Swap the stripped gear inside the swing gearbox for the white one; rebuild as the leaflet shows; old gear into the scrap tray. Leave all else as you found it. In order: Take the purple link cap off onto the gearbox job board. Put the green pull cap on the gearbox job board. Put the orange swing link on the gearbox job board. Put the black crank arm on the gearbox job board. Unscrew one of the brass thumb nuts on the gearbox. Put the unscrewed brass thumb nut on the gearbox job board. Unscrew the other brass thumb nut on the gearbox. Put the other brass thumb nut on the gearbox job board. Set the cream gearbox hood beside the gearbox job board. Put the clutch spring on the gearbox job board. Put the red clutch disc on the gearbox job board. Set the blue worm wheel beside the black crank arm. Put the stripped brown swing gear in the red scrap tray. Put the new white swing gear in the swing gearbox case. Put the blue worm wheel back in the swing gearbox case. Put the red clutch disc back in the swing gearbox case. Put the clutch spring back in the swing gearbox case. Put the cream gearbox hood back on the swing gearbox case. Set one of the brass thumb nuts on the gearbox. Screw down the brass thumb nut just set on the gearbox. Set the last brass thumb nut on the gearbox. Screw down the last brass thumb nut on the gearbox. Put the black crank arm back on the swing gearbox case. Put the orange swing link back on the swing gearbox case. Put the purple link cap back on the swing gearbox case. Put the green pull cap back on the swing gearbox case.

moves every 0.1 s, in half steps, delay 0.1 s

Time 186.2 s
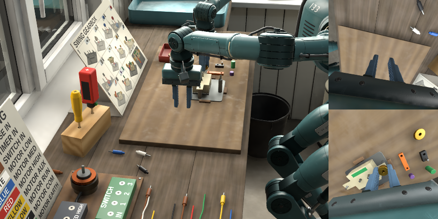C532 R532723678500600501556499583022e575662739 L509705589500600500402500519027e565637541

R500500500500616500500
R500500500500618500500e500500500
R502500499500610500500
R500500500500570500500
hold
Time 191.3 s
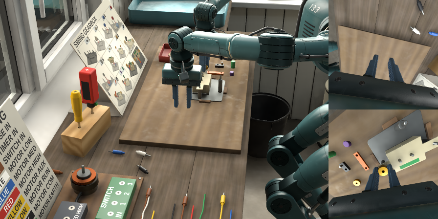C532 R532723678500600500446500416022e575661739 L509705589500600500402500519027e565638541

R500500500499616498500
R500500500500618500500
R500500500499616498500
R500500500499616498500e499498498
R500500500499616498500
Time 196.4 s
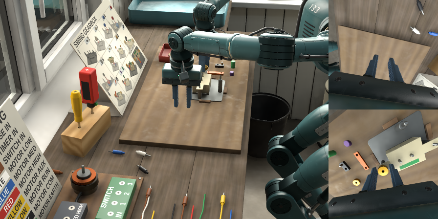C532 R532723678500600500467500406031e575661739 L509705589500600500402500519027e565638541

R500500500498384501500
R500498500498384501500e500492503
R500500500500392500469
R500500500501430502500
R500500500500472500500
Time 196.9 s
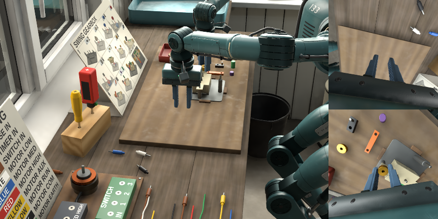C532 R532723678500600500561500421023e575660739 L509706589500600500402500519027e565638541

hold
R500500500500508500500
R500500500500548500500
R500500500500590500500
R500500500500612500500e499498498
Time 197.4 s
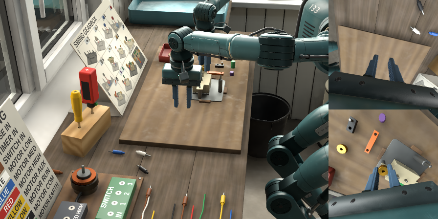C532 R532723678500600500547500412022e575661739 L509705589500600500402500519027e565638541

R500500500500616500500
R500500500500616500500
R500500500500618500500e500500500
R500500500500616500500
R500500500499616498500
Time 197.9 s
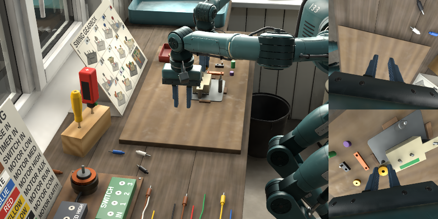C532 R532723678500600500446500416022e575661739 L509705589500600500402500519027e565638541

R500500500499616498500e499502498
R500500500500618500500
R500500500500616500500
R500500500500616500500e499498498
R500500500500616500500
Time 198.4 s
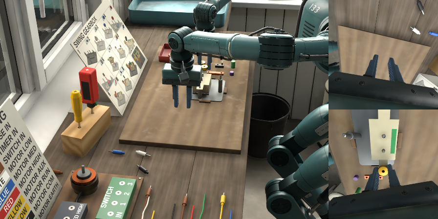C532 R532723678500600500400500495022e575662739 L509706589500600500402500519027e565638541

R500500500500616500500
R500500500500616500500e500500500
R500500500499616498500
R500500500499616498500
R500500500500616500500e499498498
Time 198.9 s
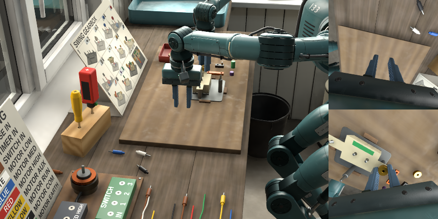C532 R532723678500600500455500589022e575661739 L509705589500600500402500519027e565638541

R500500500500618500500
R500500500499618498500
R500500500499616498500
R500500500500616500500e500502500
R500500500500616500500
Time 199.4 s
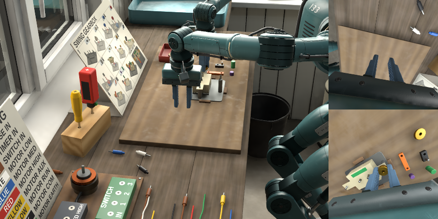C532 R532723678500600500547500588022e575662739 L509705589500600500402500519027e565638541

R500500500500616500500e500500500
R500500500500616500500
R500500500500608500500e500500500
R500500500500570500500
hold
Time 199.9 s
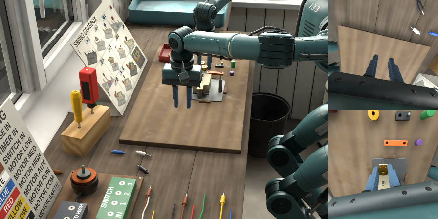C532 R532723678500600500600500498022e575663739 L509705589500600500402500519027e565637541

hold
hold
R500500500500500500510
R500500500500500500509
hold
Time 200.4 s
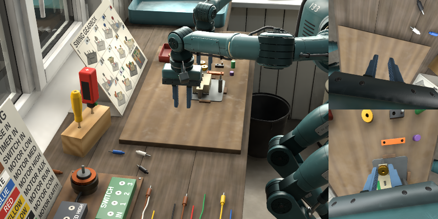C532 R532723678500600500600500492031e575663739 L509705589500600500402500519027e565637541

hold
R500500500500474500500
R500500500500428500500
R500500500500394500500e500496500
R500500500500382500500
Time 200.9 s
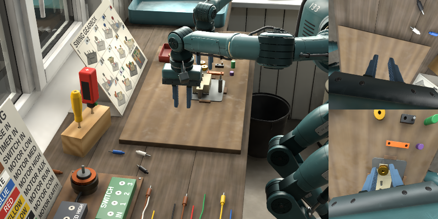C532 R532723678500600500597500526031e575663739 L509705589500600500402500519027e565637541

R500500500498380501500
R500502500500380500500e499498498
R500500500500380500500
R500498500500380500500
R500500500500380500500e499496498
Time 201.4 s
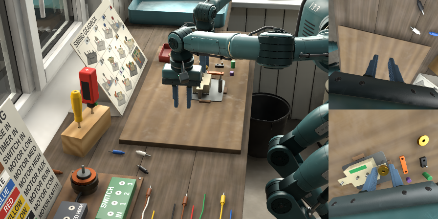C532 R532723678500600500522500598031e575662739 L509706589500600500402500519027e565637541

R500502500500380500500
R500500500500380500500
R501500502500380500500e499498498
R500500500500380500500
R500500500501380502500
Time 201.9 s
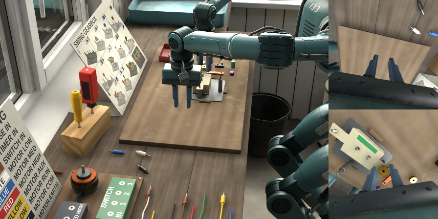C532 R532723678500600500423500564031e575662739 L509705589500600500402500519027e565637541

R500500500501380502500e500496500
R500500500500380500500
R500500500500380500500
R500502500500382500500e498496501
R500500500500406500469
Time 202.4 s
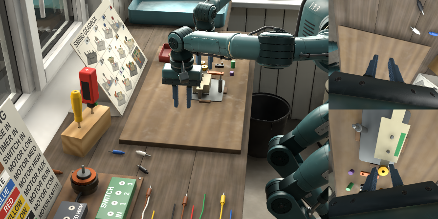C532 R532723678500600500408500462031e575662739 L509705589500600500402500519027e565637541

R500498500500452500500
hold
R500500500
hold
hold
R500500500500524500500
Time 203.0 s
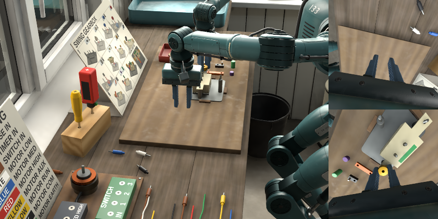C532 R532723678500600500424500435022e575661739 L509705589500600500402500519027e565638541

R500500500500566500500
R500500500500598500500
R500500500500610500500e500498500
R500500500500612500500
R500500500500610500500
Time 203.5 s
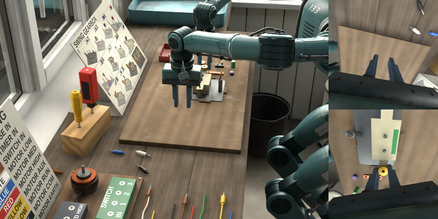C532 R532723678500600500400500500022e575661739 L509705589500600500402500519027e565638541

R500500500500610500500
R500500500500610500500e499496498
R500500500500610500500
R500500500500610500500
R500500500500612500500
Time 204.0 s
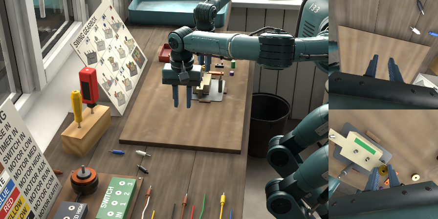C532 R532723678500600500446500584022e575661739 L509705589500600500402500519027e565638541

R500500500499612498500e499500498
R500500500499610498500
R500500500500610500500
R500500500500612500500
R500500500500612500500e499496498
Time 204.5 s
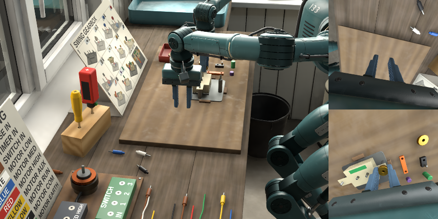C532 R532723678500600500543500590022e575662739 L509705589500600500402500519027e565638541

R500500500500610500500
R500500500500610500500
R500500500500612500500
R500500500500612500500e500502500
R498500501500588500500
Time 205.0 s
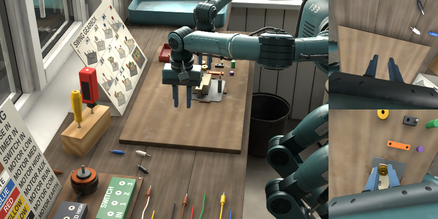C532 R532723678500600500598500522022e575663739 L509705589500600500402500519027e565638541

R498500501500546500500
hold
hold
R497500500498504501513
hold
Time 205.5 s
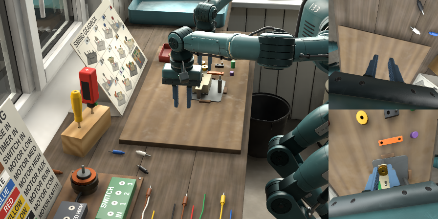C532 R532723678500600500599500484022e575663739 L509705589500600500402500519027e565638541

R498500501500502500500
R500500500
R500498500
R500486500
R500470500500494500500
R501462507500468500503
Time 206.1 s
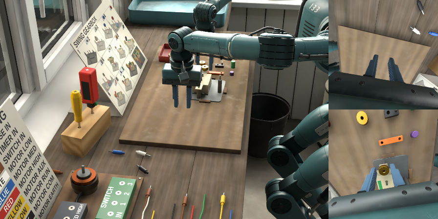C532 R532723678500600500598500482035e575662739 L509705589500600500402500519027e565638541

R501464520500438500500
R499478537500418500500e516484526 Le500502500
R501498548500410500500e519494533
R502514556500406500500e523506538
R500520557500404500500e525508537
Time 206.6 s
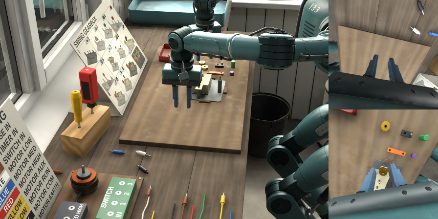C532 R532716685500600500593500537038e578659744 L509705589500600500402500519027e565638541

R500526557500402500500e525508534
R500524554500402500500
R500526554500404500500
R500526554501404502500
R499526552501408502500
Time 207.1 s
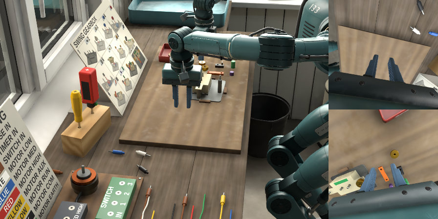C532 R532722699500600500531500595038e585662752 L509705589500600500402500519027e565638541

R501524546500418500500e518502519
R500514528500448500500e512498511 Le500498500
hold
hold
hold
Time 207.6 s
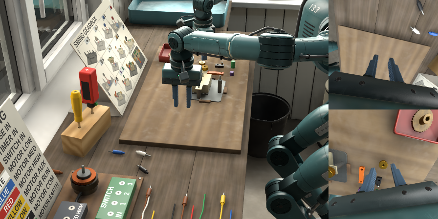C532 R532726709500600500475500597038e590663757 L509705589500600500402500519027e565638541

R500516500
R500530500
R500534500
R499526498
R499518498
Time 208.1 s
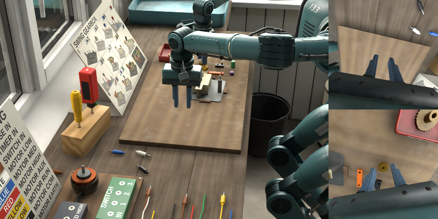C532 R532731709500600500475500597038e589665756 L509705589500600500402500519027e565638541

R500514500500500500462
hold
hold
R498500501
hold
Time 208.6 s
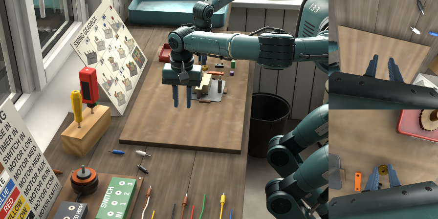C532 R532734708500600500475500597023e589667756 L509705589500600500402500519027e565638541

hold
R500498500
R500488500
R500474497500496500500
R500458490500478500500
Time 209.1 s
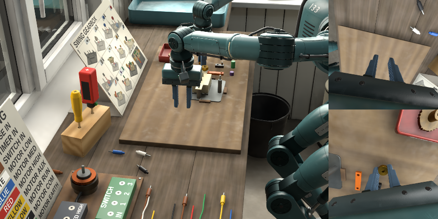C532 R532733709500600500475500597022e589666756 L509705589500600500402500519027e565638541

R498450478500456500500
R497452458500442500500
R494460443500438500500e470478470
R492466434500436500500e464478462
R493468431500434500500
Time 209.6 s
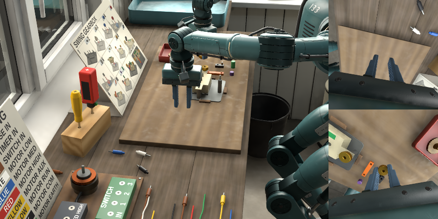C532 R531721699500600500436500577022e585661753 L509706589500600500402500519027e565638541

R493472428500434500500
R492478427501434502500
R490488425501434502500
R490494425500434500500
R492500424500434500500e469498440
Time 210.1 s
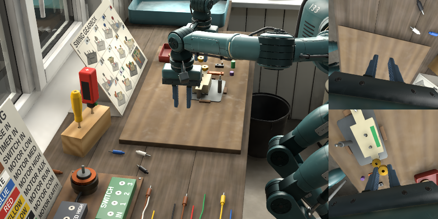C532 R529716679500600501404500526022e576659740 L509705589500600500402500519027e565638541

R492502424498432501500e473498442
R492506424498432501500e474498436
R492508424498434501500
R492508424498434501500
R492510427500436500500
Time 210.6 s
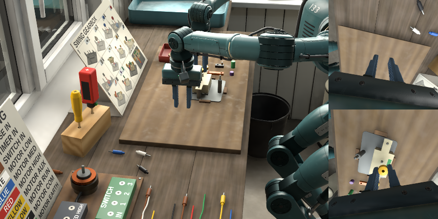C532 R527717659500600500406500466022e569659724 L509706589500600500402500519027e565638541

R492508439501446502500
R493506454500460503500
R496504473498476501500
R499502486500488500500
R499500496500496500500
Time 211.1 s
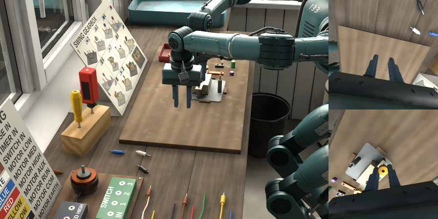C532 R525719647500600500425500434022e566661710 L509705589500600500402500519027e565638541

hold
hold
R500502500
R500506500
R500512500
R500514500
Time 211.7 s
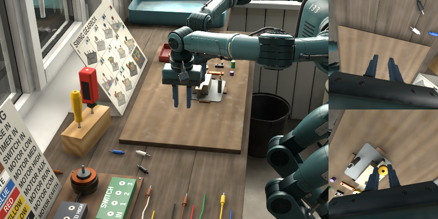C532 R525719646500600500426500433022e566661710 L509705589500600500402500519027e565638541

R500514500
R500512500500508500500
R500508500500548500500e500498500
R500504500500592500500e500494500
R500504500500614500500
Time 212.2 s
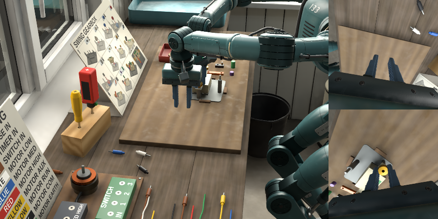C532 R525722646500600500417500444022e566662709 L509705589500600500402500519027e565638541

R500504500500618500500
R500504500499620498500
R500504500499620498500e500504500
R498504501500620500500
R498504501500620500500
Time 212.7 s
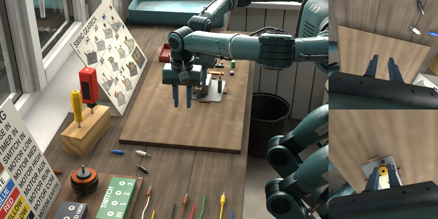C532 R525722646500600500410500544022e566663709 L509705589500600500402500519027e565638541

R498502501499622498500e500500503
R498502501499620498500 Le501502502
R498502501500620500500
R498502501500620500500
R498502501500620500500
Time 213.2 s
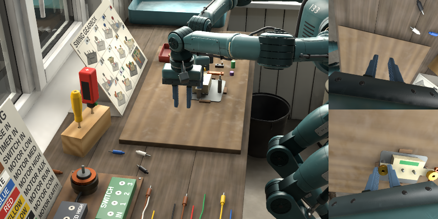C532 R525722646500600500498500600022e566662709 L509705589500600500402500519027e565637541

R498502501500620500500
R498502501499620498500e499500498
R498502501499620498500
R498502501500620500500
R498502501500612500500
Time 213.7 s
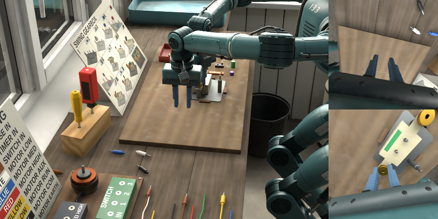C532 R525722646500600500587500549022e566663709 L509705589500600500402500519027e565637541

R498502501500572500500
R498502501500528500500
hold
hold
R498504501500500500510
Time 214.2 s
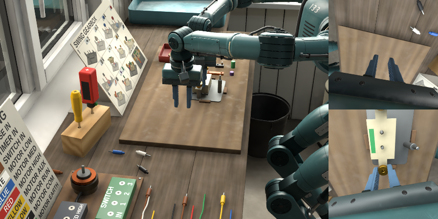C532 R525722646500600500600500496022e566664709 L509705589500600500402500519027e565637541

R498504501500500500509
R500500500
hold
R500498500500490500500
R500500500500452500500e500496500
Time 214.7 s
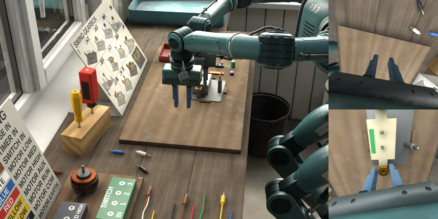C532 R525723646500600500600500496031e566664709 L509705589500600500402500519027e565637541

R500500500500410500500
R500500500500388500500e500494500
R500500500500384500500
R500500500500384500500
R500500500500384500500e500498500
